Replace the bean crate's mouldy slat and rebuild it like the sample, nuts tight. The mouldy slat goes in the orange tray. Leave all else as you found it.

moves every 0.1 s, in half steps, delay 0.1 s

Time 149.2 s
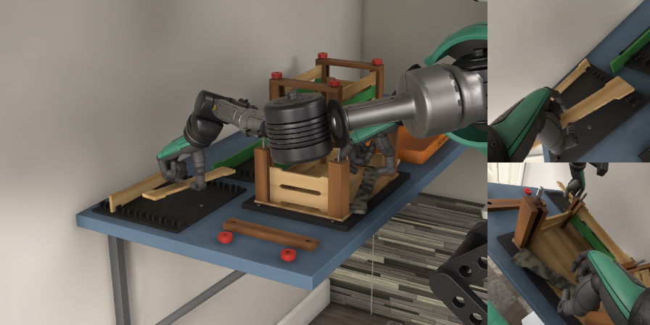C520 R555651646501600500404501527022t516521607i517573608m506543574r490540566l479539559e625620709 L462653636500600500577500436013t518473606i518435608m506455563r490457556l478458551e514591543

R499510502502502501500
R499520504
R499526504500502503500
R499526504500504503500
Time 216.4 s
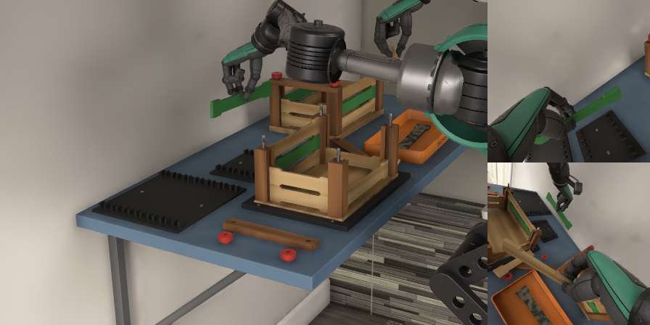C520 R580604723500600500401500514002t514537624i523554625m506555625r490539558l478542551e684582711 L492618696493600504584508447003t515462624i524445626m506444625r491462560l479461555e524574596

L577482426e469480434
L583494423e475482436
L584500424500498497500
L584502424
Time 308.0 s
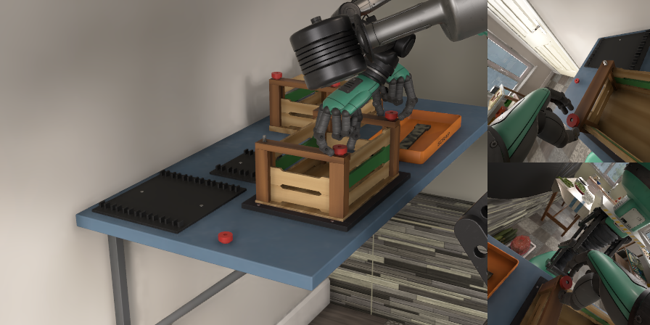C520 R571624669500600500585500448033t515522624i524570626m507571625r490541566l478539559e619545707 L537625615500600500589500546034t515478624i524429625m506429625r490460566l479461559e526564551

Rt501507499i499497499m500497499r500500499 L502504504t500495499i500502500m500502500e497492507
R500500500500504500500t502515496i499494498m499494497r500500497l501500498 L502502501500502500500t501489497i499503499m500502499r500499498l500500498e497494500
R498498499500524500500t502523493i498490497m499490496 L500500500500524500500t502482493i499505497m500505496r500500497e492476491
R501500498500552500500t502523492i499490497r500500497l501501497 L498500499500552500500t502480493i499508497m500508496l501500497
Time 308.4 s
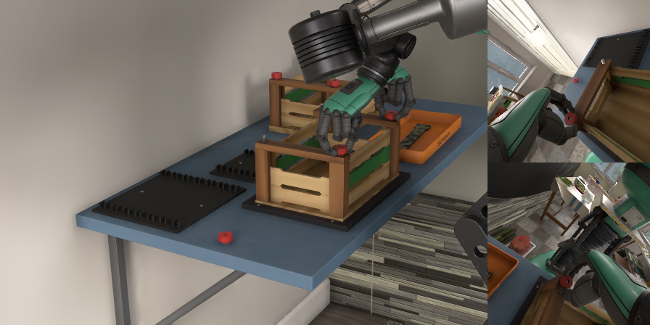C520 R570624669500600500584501445020t515529624i523564625m506565624r490541565l479539558e618546707 L538626616500600500590500544021t515471624i523435625m506434625r490460565l479461558e525563553

R501500498500582500500i499489497m500489496r500500497 L500500497500582500500t501480493i499510497m500510496r500500497
R501498498500602500500m500489496l500500498e579498533 L501498498500602500500r500500497l501499498
R501498498500610500500r499500497l500500498 L501498498500612500500l500500498
R500498500500612500500l500500498 L500498500500614500500r500500497l500500498
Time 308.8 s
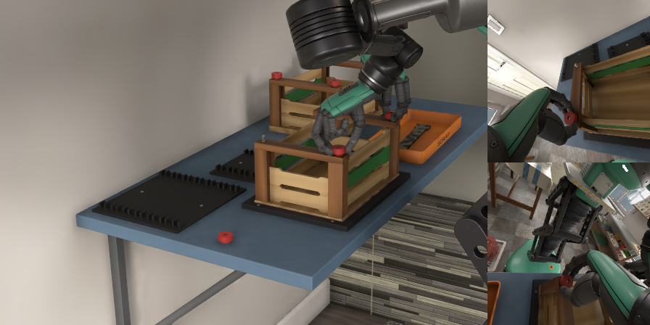C520 R571624669500600501537501407018t515530624i524563625m506565625r491541561l479540556e629547712 L538626615500600500599500484019t516469623i524436624m506435624r490460561l479460555e523554542

R500500500500614500500r500500497l500501498e599488521 L500498500502614501500l500500498
R500500500500612500500 L500498500502612501500
R500498500500600500500r500501497l500501498 L500498500500602500500r500499498l500499498
R499500502500586500500 L500498500500588500500e516464461
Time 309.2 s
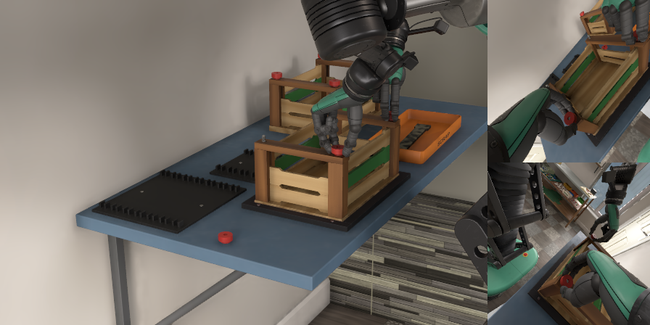C520 R571624669500600501467501406018t515530624i524563625m506564625r490541559l479541553e649544717 L538626615500600499564499423019t515469623i524436624m506435624r490460559l479460553e528546521

R499500502500576500500 L502498501501578498500
R500498500500566500500r500501499l500501498 L499498502501566498500r499499499l500499499
R498498499500556500500e527508499 L499498502500556500500e492454522
R498500499500550500500e524524496 L499498502500550500500
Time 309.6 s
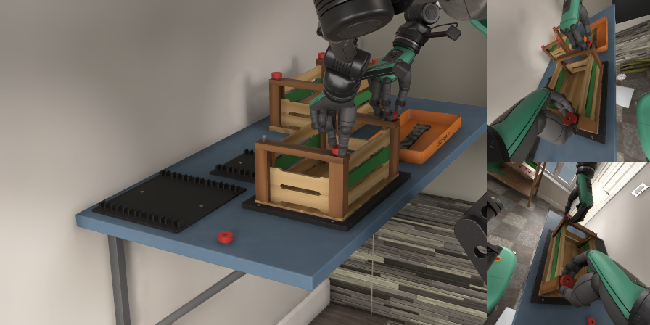C520 R571624669500600500419500442018t515530624i524562625m506564625r490542556l478542551e659542717 L538625615501600500508500400019t515469623i524437624m506435624r490459557l478459552e529538517

R500500500500550500500e524530496 L499498502500550500500r500499499e485460534
R500498500503552500500t504523492r499501499e519532495 L497498503500552500500e493496518
R500500500503556500500e513538493 L500498503500556500500e495534503
R500500500501560498500e505540494 L502498501500560500500e497552500
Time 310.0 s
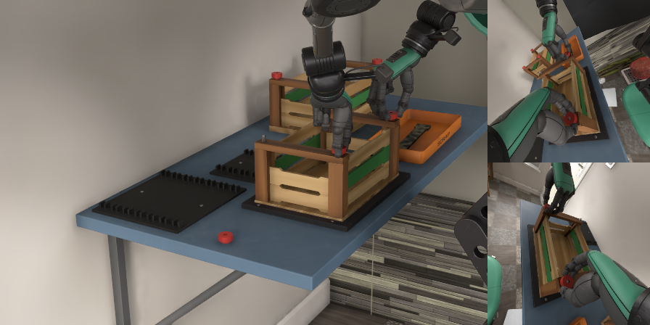C520 R571624669500600500403500475018t514530624i524562625m506564625r490543556l478542550e664548716 L537625615500600500472500404019t516470623i524437624m506436624r490458556l478459551e527532522

R500500500501562498500 L502498501501564498500
R500500500501574498500 L502498501501576498500
R500500500501594498500 L502498501500596500500
R499500502501610498500 L503498503498610499500
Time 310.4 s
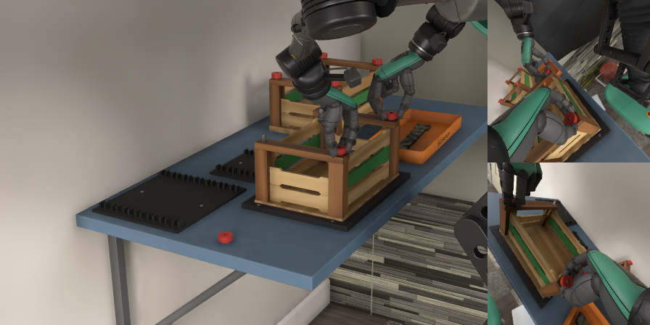C520 R571624669500600500403500524018t515530624i524562625m506564625r489543556l478542550e662555715 L537626615500600501429500430019t516469623i524436624m506436624r490458556l478459551e526540525

R499500502503614500500e401562476 L503498503498616499500e478516598
R502500501503614500500e393558467 L503498503498616499500
R500498500503614497500 L503498503499616502500
R501500498503602497500e402528462 L504498501497604500500e498500588
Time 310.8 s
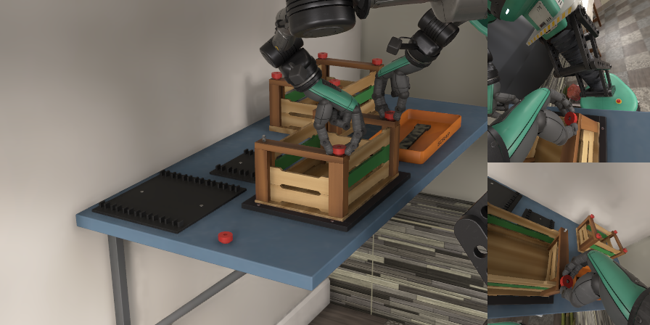C520 R570624669498600499451500587018t515530624i524562625m506564625r489543556l478542550e644567711 L537626616500600501400500504019t516470623i524436624m506436624r490458556l478459551e522544543

R501500498503584497500e401464482 L503496500497586500500
R502498501503556497500e424444495 L503496500497558500500
R502498501501528496500
hold
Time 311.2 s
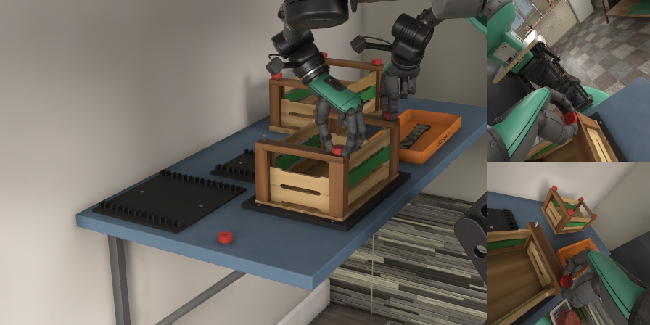C520 R570624669499600500501500600018t515530624i524562625m506564625r489543556l478542550e626565706 L537626616500600501416500553019t517470623i524436624m506436624r490458556l478459551e522543557

hold
R504496501t502516495i498493498m500492497 L504496501t499486496i499506498m500506498
R507496501500498500500t501505499i499498499m500498499 L506496502t500496499i500502500m500502500
R507496501500488500500t500499500i500501500m500501500 L504496501500490500500t500501500i500499500m500499500
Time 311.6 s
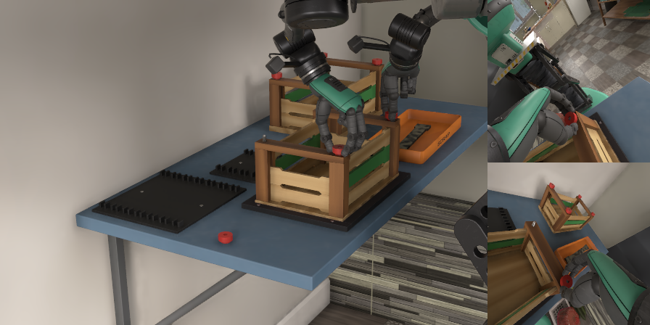C520 R570624669500600500503500600019t516530624i524563625m507564625r489543556l478542550e625565706 L537625616500600500416500554019t516470623i524436625m506435624r490458556l478459551e522543558

R506496499500472500500t499499500m500502500e511478514 L504496501500472500500t500501500i500499500m500499500
R504498501500438500500t499499500i500501500m500502500 L504496501500438500500t500502500i500498500m500498500
R503498500498406499500t499499500i500502500m500503500 L503498500500408500500t500502500i500498500m500498500e499500425
R503498500498390499500t499494500i500506500m500506500r500499502l500499501 L501500498500392500500t499505500i500495500m500495500r500501502l500501501
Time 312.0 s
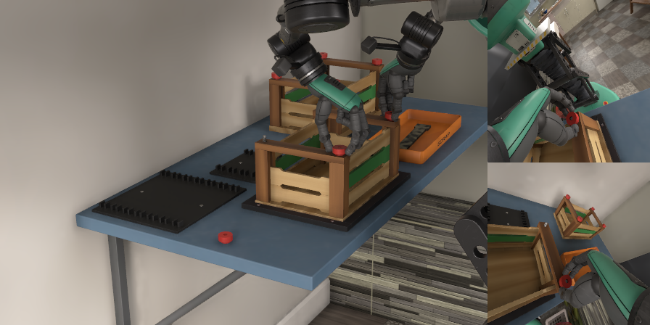C520 R571624669500600500471500596024t516527624i524565625m507566625r489543556l478542550e629561709 L538625616500600500403500525025t517473624i524434625m507433625r490458556l478459551e522544553

R501498498498386499500i500507500r500499504l500499503e600446535 L498500499500386500500t499506500e511492401
R503500497499386502500r500498507l501498506 L500500497501386498500m500496500r500501506l501502505
R501498498499388502500l501499504 L500498497503388500500i499498500r500501504l501501504e523484405
R503500500499396502500r500500503l501497504 L501500498502396501500
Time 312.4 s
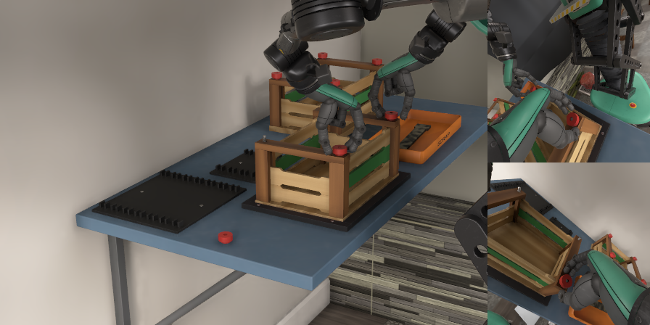C520 R571624669501600501411500545036t515521624i524572625m507572625r490541561l478540555e648550716 L537625616500600500415500447035t516479624i524429625m507428625r490459560l478460554e523543534

R502500501497404500500r500500502l501498503e560466502 L500500500500406503500r500500502l500500502
R502498501496414502500r500500502 L500500500500416500500t499500501r500500502
R499498502496426502500e507458501 L501498498501428498500r500500502l500500502e514486467
R499498502499436502500r500500502l500501501 L503500500501436498500r500500502l500500502e515512469
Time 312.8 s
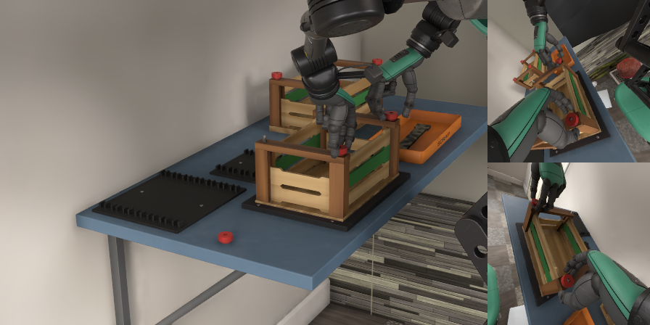C520 R572624669501600501402501481036t515521624i524573625m507572625r490541564l479538558e661543716 L537625616500600500465500406037t515479624i523428625m507428625r490459563l478461557e527538521

R499498502499440502500 L503500500500438500500r500500502e516532467
R499500502499440502500l500501501e479476501 L500500500502438501500r500500502
R497498503500442500500e482500501 L497498500502440501500l501500501
R500498500500442500500e489522501 L499498502502440501500
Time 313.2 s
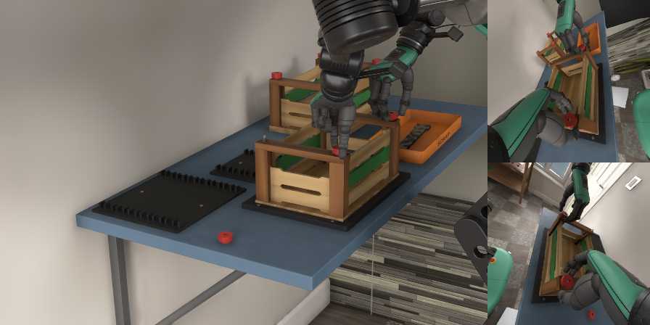C520 R571624669500600501419500441036t515521624i524573625m507572625r490541566l478539559e657536717 L538625616500600500508500400036t515479625i523428625m507428625r490460566l478461559e530543515

R501500498497440500500e487538500 L500500500500440500500
R500500500497422500500 L499500502500424500500
R500500500500402500500 L499500502500402500500
R498500499499388502500 L499500502502388501500
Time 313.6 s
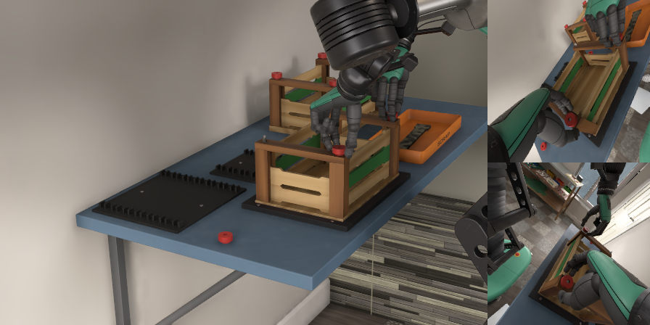C520 R571624669500600501458501409036t515521624i524573625m507572625r490541566l478539559e653542717 L538625616501600499556499417036t515479625i523428625m507428625r490460566l479461559e530548516

R498498499499386502500 L499500502502386501500
R500498500500386500500 L500500500500386500500e480554607
R502500501500386500500 L500500500498386499500
R500500500500388500500e407498466 L502500501498388499500e501554604
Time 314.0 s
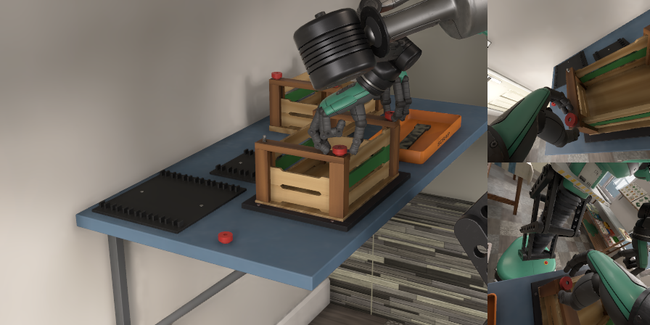C520 R571624669499600500538500407036t515521624i524573625m507572625r490541566l478539559e635546714 L538625616500600501599500484036t515479625i523428625m507428625r490460566l479461559e526559533

R499500502501394498500 L503500500498394499500e499524597
R499500502503426500500 L503498500497428500500e495494570
R500500503503468500500 L500498500497468500500
hold
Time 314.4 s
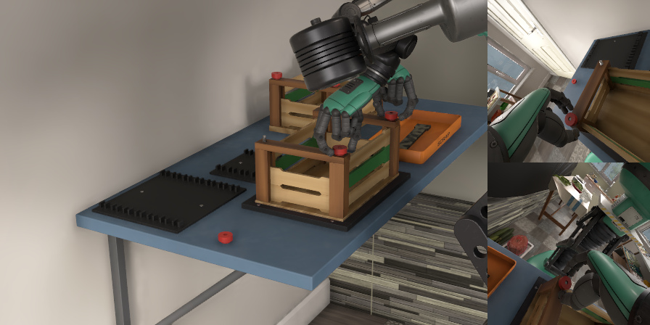C520 R571624669500600499585500447036t515521624i524573625m507572625r490541566l478539559e619546708 L538625616500600501589500545036t515479625i523428625m507428625r490460566l479461559e526565551

hold
hold
hold
R496502499t500505500i500496500m500496500 L498502499t500494500i500503501m500503501e497492503
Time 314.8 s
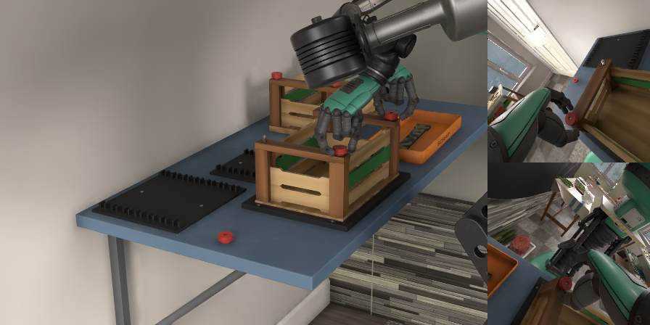C520 R571624669500600500585500447036t515521624i524573625m507572625r490541566l478539559e619545708 L538625616500600501589500546036t515479625i523428625m507428625r490460566l479461559e526564552

R496504499t500510500i500490500m500491500 L500502497t500489500i500509501m500509501e495488503
R496502499t500512500i500489500m500489500 L500502497t500489499i500511500m500511500e496490502
R500500500500502500500t500505499i499498500m500498500 L500500497500504500500t501490497i500505498m500505498r500500499l500500499e499492502
R500500500500518500500t501514495i498496498m499496497r500500498l501500498 L500500500500520500500t502478492i499509496m499508495r500500497l500500498e495480493
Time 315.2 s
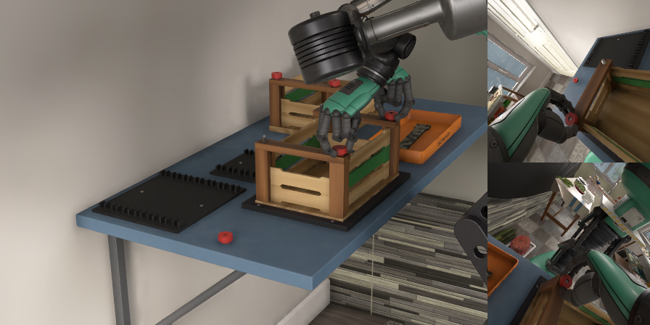C520 R570624669500600500585500447021t515528625i524564626m507564625r490541566l478539559e618546707 L538626615500600501589500546022t515472625i524435626m507435626r490460566l479461559e525563552

R500500500500540500500t503527489i498490496m499490495r500500497 L500500500500540500500t504465485i498514495m499514493l500500497
R501500498500560500500t505534485i498484494m499485493l501500497 L498498499499560502500t504464484i498516495m499517493r500500497
R503498500500574500500t505531486r500500497 L500498497499574502500r500500497l501500498e493462448
R503498500500580500500t505533486i497482494m499484493r500500497l501500498 L501498498500580500500r500500497l501499498
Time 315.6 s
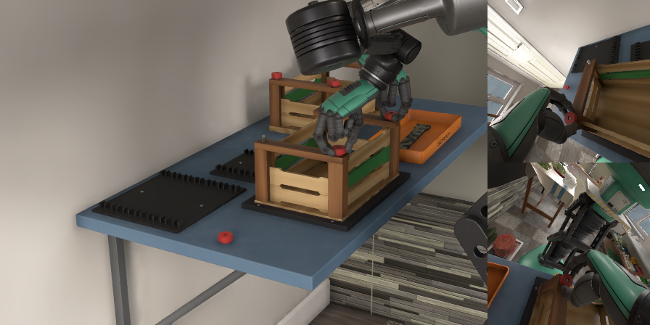C520 R570625669500600500569500428018t514531623i524565625m506564624r490541563l479539557e623547709 L537626615500600500598500521018t516468624i524436625m506435625r490460563l479461557e524558548

R503498500500582500500l500500498e570494525 L500498500500582500500t502466484r500500497l501499498
R501498498500582500500r500500497l500500498 L500498500500582500500i497516494r500500497l500500498
R501498498500582500500t505533485l500500498 L500498500500580500500l500500498
R501498498500582500500e568490514 L500498500500580500500m500517492r500499497l500500498
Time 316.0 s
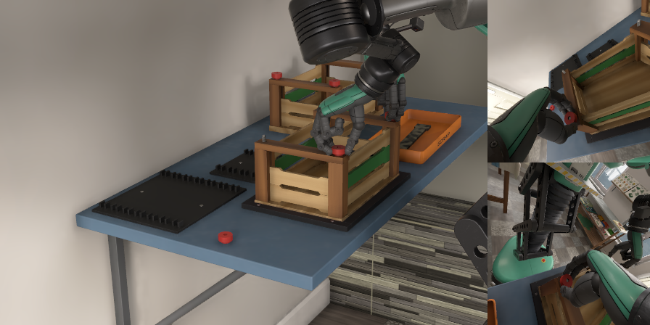C520 R570625669500600501510501401018t515531624i523565625m505563624r490540560l479539554e636546714 L538626615500600500590499457018t516468624i524436625m506435625r490460559l479460554e524550534

R501498498500580500500r500501497l500501498 L500498500502582501500
R500498497500580500500 L500498500502582501500t501469486i498514495m499515493l500499498
R500498497502580501500 L500498500500582500500t502466484i498515494m498517492r499499499
R498498499502578501500m501486494r500501499l500501499e547482502 L500500500498578499500
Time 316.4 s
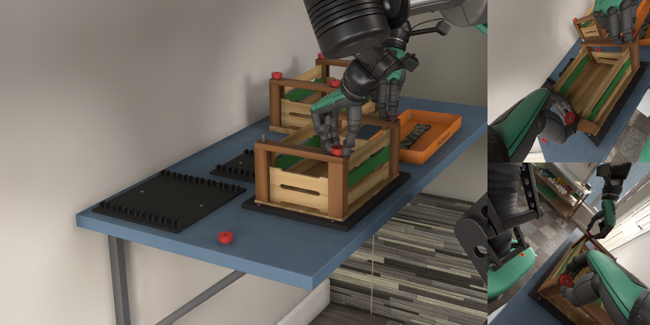C520 R571625669501600501453501412018t515531624i522564625m505562624r490541557l478540552e650544717 L538626615500600500551500414018t516468624i523436625m506435625r490459557l479459552e528545519

R498498499500572500500 L502500501498574499500m500517492r499499499l500499499e498458499
R500498497500564500500e534502499 L500498503501566498500i498515495r500498499
R500498497502554501500t503534485r500501499l500501499e534524496 L500498503501556498500t501469487i498513496m501515494
R500498497502548501500 L500498503500550500500t501466484i498514495m500516492
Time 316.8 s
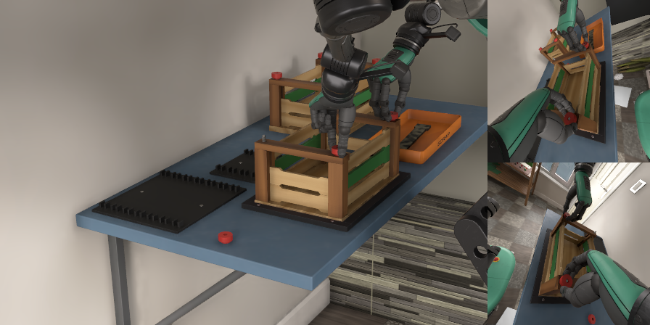C520 R571625669500600500417501445018t514530624i523564625m507563624r490542556l478541551e659542717 L538625615501600500503500400017t516468624i523437624m506435625r490457556l478458551e529537518

R498498499502548501500e519528495 L500498503500548500500e490476528
R498498499500550500500e508520496 L500498503500550500500e495514509
R498500499501550498500 L500498503500552500500m500516493e498540496
R498500499503554500500t508534485i499484494 L500498503500556500500
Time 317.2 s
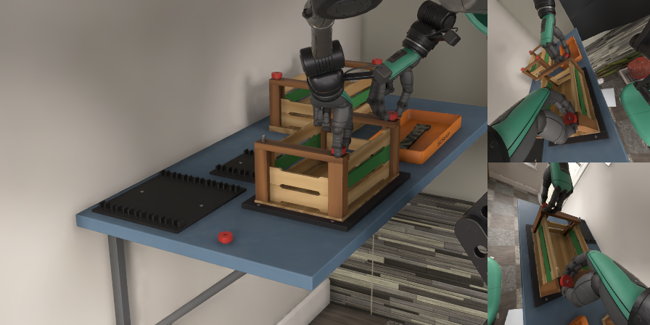C520 R571624669500600499403500477018t511531624i523563625m507563624r490543556l478542551e663547716 L537625615500600500469500405017t516469624i523437624m506436624r490457556l478458550e527532522

R497498500503564500500 L500498503501566498500
R499498502503576500500 L502498504501578498500
R497498500503580500500 L503498503501582498500
R497498500503582500500 L503498503498584499500e481514565
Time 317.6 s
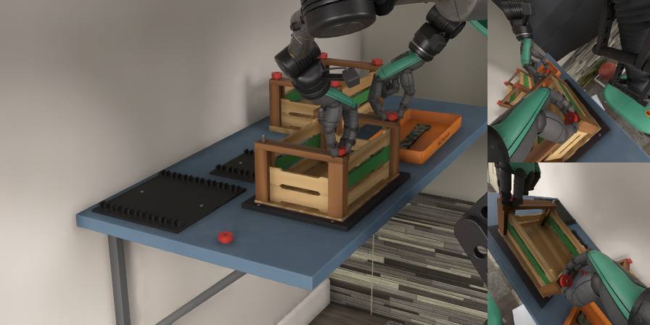C520 R571624669500600500403500525017t512531624i525562625m507564624r490543556l478542551e660552716 L537626615499600500428500430017t519469624i523437625m507437624r490457556l478458550e526540526

R497498500503582500500 L504498501498584499500t496466484m499514494
R496498502503578500500t510533485i496486495 L504498501498580499500
R499500502503558500500 L506498499498562499500t492466484i499516495e490504556
R499498502503540500500e458518489 L506498499500542500500
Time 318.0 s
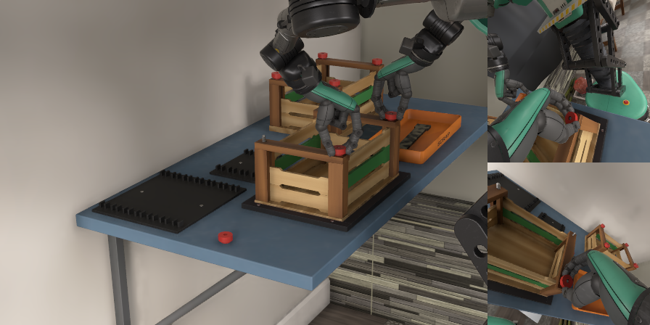C520 R570625669500600499427500568017t510531624i525562625m508564625r490543556l478542551e647560713 L537626616500600501404500473017t522468624i523436625m506437624r490457556l478458550e522543538

R499498502503530500500t512533485 L506498499500532500500
R499498502501528498500t512534484i498485494m498483492 L504498498498530499500t491466483
R499498502501528498500 L506498499497530500500t490467484i498515495
R499498502501528498500 L504498501497530500500
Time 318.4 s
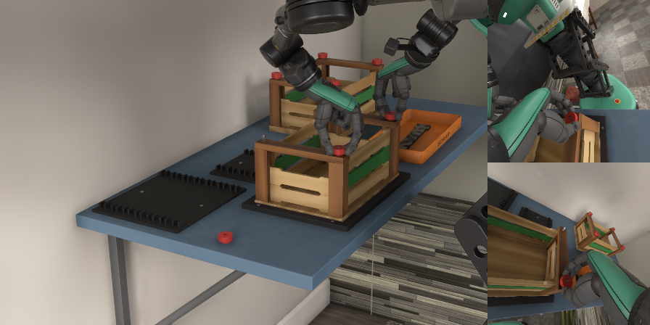C520 R570625669499600499448500586018t511531624i524563625m507564625r490543556l478542551e641563711 L537626616500600501400500500016t521468624i524436625m506437625r490457556l478458550e522543545

R497498500501528498500e470510489 L504498498497530500500
R497498500501528498500t513535484 L504498498500530500500t489468485i497514495m500512494
R499498502503528500500 L503498500500530500500
R500500500500498500500 L500500500500498500500
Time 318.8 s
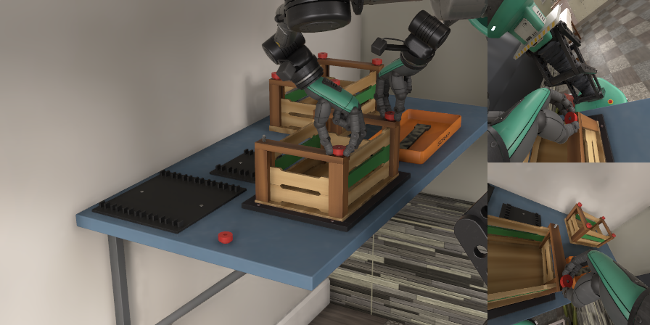C520 R570625669499600500466500594017t510531623i524562624m507564625r490543556l478542551e636566709 L537626616500600501402500520017t520468624i524436625m506437625r490457556l478458550e521543550

Rt515535484 Lt489469485
hold
hold
hold
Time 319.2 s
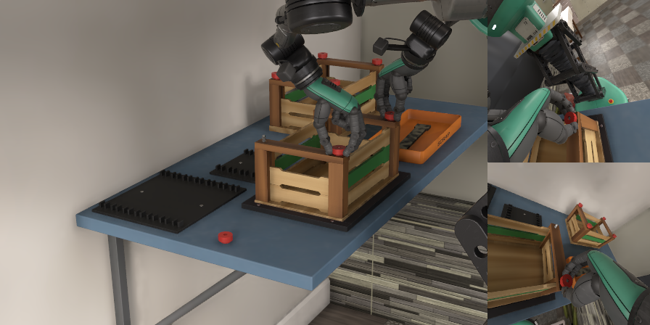C520 R571625669499600499462500593018t512531624i524563625m507564625r490543556l478542551e637566709 L536626615500600501401500516017t517468624i524436625m507435625r490457556l478458550e521543549

R500498500501502498500t515535484i497484494 Lt491468485m499515493
R498498499503504497500
R498500499503510497500
R500500500501520498500 Lt491467484i498515495m500516493
